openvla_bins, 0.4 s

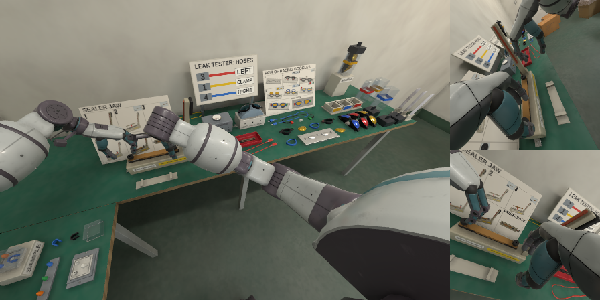R -221 -5 705, -1 67 74, -14 -73 67, 56, tips 21 20 153, 34 96 155, 9 96 155. L -450 10 713, -1 68 74, -84 39 -38, 56, tips 22 -20 153, 34 -96 154, 9 -96 154. Base. Camera 706, 0 -67 -74

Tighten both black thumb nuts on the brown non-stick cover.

128 128 128 128 128 128 118 128 128 128 128 128 128 128 128 128 132 150 92 129 91 88 119 128 128 128 128 128 128 128 128 128 128 128 128
